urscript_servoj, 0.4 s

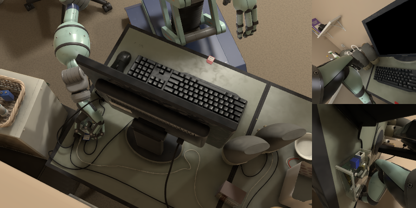R joints 11 54 1 77 67 -35 -97, 604 -624 21, 63 -61 -49, 61 77 -17, 9, tips 15 30 106, 18 63 108, 7 45 62, -10 43 55. L joints 110 5 -81 93 73 -98 85, 504 -92 330, 0 0 -100, -100 0 0, 96, tips 15 12 123, 21 -106 124, 4 -106 125, -13 -107 122. Torso joints 293. Camera 1006 -490 1240, -34 10 -94, 33 94 -2
servoj([0.1916, 0.9345, 0.0200, 1.3492, 1.1687, -0.6031, -1.6870]) # right
rq_move(232) # right
set_thumb([0.015, 0.030, 0.106]) # right
set_index([0.018, 0.063, 0.108]) # right
set_middle([0.007, 0.045, 0.062]) # right
set_ring([-0.010, 0.043, 0.055]) # right
servoj([1.9274, 0.0950, -1.4100, 1.6310, 1.2730, -1.7161, 1.4907]) # left
rq_move(0) # left
set_thumb([0.015, 0.012, 0.123]) # left
set_index([0.021, -0.106, 0.124]) # left
set_middle([0.004, -0.106, 0.125]) # left
set_ring([-0.013, -0.107, 0.122]) # left
set_torso([0.293])

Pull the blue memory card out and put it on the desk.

servoj([0.3796, 0.9608, -0.0805, 1.2368, 1.2070, -0.8527, -1.6093]) # right
rq_move(229) # right
set_thumb([0.015, 0.029, 0.106]) # right
set_index([0.018, 0.064, 0.108]) # right
